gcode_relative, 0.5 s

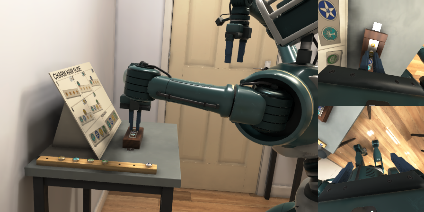R 270 -101 1127, 0 0 -100, 0 -100 0, 110. L 541 121 852, 1 0 -100, -83 -55 -1, 13. Base. Camera -107 899 1178, 56 -80 -23, -81 -58 7

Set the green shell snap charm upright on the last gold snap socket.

T2 G91 G1 X-10.6 Y49.5 Z25.5 A0.2 B0.1 C-24.0 S34.0
